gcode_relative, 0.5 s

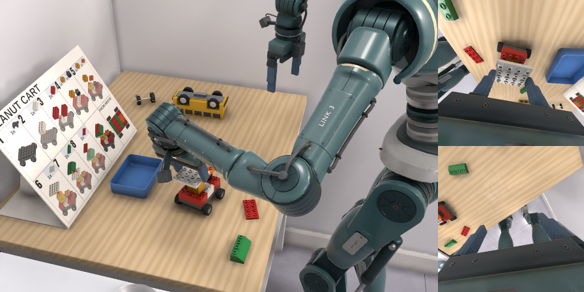R 352 14 214, 0 0 -100, 0 -100 0, 110. L 370 378 118, 6 -41 -91, 99 15 0, 63. Base. Camera -220 1039 840, 49 -64 -59, -79 -61 1

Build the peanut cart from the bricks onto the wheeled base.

T2 G91 G1 X1.0 Y-15.3 Z-5.4 A-0.4 B-0.2 C0.3 S50.7
